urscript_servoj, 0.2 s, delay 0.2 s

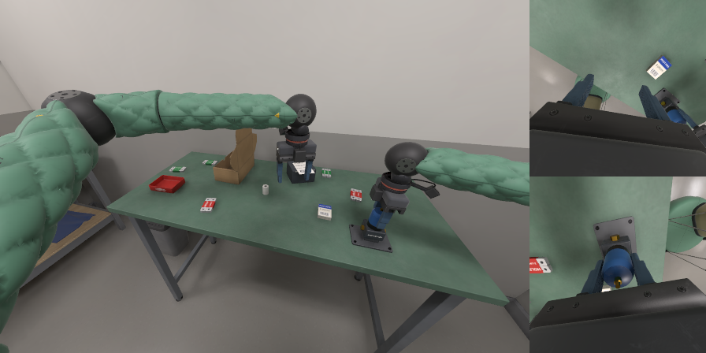R joints -45 94 48 136 94 -91 -20, 496 -436 992, 0 0 -100, -93 37 0, 46. L joints 105 12 -91 104 -76 88 -89, 625 -188 1091, 0 0 -100, 0 -100 0, 81. Torso joints 622. Base. Head -9 31. Camera 150 -21 1403, 84 -12 -53, -15 -99 0
servoj([-0.7791, 1.6338, 0.8451, 2.3781, 1.6389, -1.5852, -0.3405]) # right
rq_move(149) # right
servoj([1.8310, 0.2125, -1.5907, 1.8096, -1.3279, 1.5361, -1.5464]) # left
rq_move(67) # left
set_torso([0.622])
set_base([0.000, 0.000, 0.0000])
set_head([-0.1502, 0.5484])

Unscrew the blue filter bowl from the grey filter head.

servoj([-0.7712, 1.6378, 0.8363, 2.3807, 1.6394, -1.5810, -1.2358]) # right
rq_move(172) # right
servoj([1.8310, 0.2134, -1.5906, 1.8107, -1.3282, 1.5358, -1.5461]) # left
set_base([0.000, 0.000, -0.0001])
set_head([-0.1516, 0.5490])
